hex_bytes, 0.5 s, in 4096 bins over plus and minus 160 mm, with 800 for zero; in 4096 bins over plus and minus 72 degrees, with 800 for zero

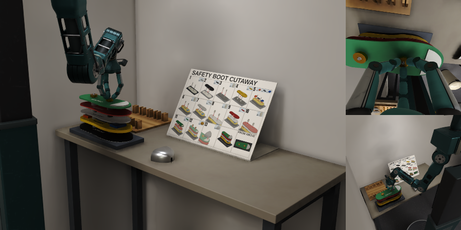R -250 416 1774, 0 100 -1, 38 -1 -93, 14, tips 0 -16 153, 14 8 153, -12 7 151. Base. Camera 662, 0 27 96, 100 0 0

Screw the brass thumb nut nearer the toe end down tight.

7FC7FB7717FB809416E4B8007F17FF7E97F57F07EA815810800800800
